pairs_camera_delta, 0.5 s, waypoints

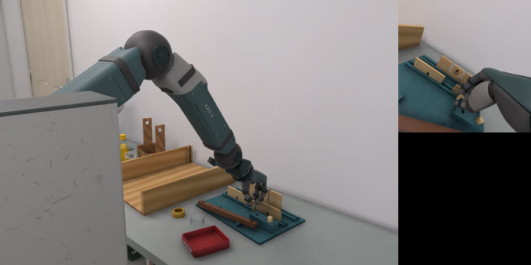R 168 214 1054, 2 91 41, 83 -24 50, 7, tips 16 37 124, 24 60 125, 6 57 125. Base. Camera 555, 0 -97 -26

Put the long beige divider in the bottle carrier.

position x=+6 y=-10 z=-23 rotation rx=+2.9 ry=+4.5 rz=+2.8 grip=-7 thumb thumb_x=+1 thumb_y=+10 thumb_z=-3 index index_x=-1 index_y=-4 index_z=-2 middle middle_x=-1 middle_y=-4 middle_z=-2 | base forward=+0 left=+0 turn_left=+0.0
